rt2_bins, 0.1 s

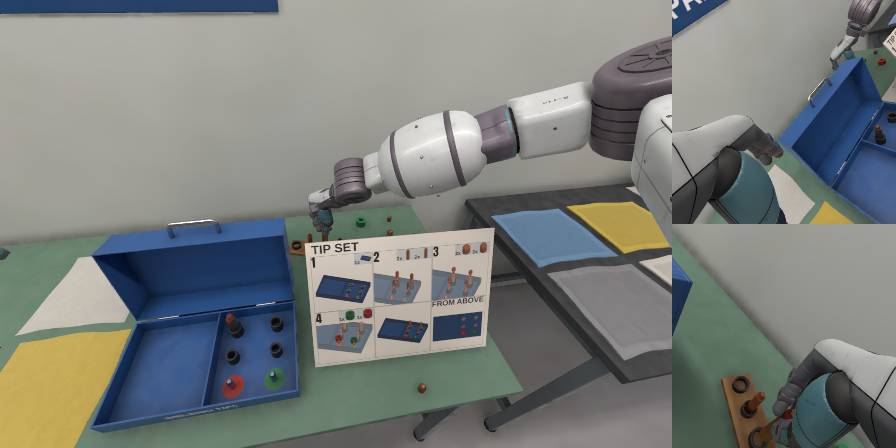R 770 -75 117, 0 -1 -100, 93 36 -1, 7, tips 22 44 153, 31 68 154, 5 74 155. L 488 496 356, 1 1 -100, -90 44 -1, 119, tips 22 14 152, 30 -130 154, 6 -130 154. Base. Head -10 42. Camera 200 -14 648, 73 -13 -67, -17 -98 0

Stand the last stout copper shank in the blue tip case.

0 128 128 140 128 128 128 255 128 128 128 128 128 128 128 128 128 128 128 128 128 128 128 0 128 128 128 128 128 128 128 128 128 128 128 128 128 128
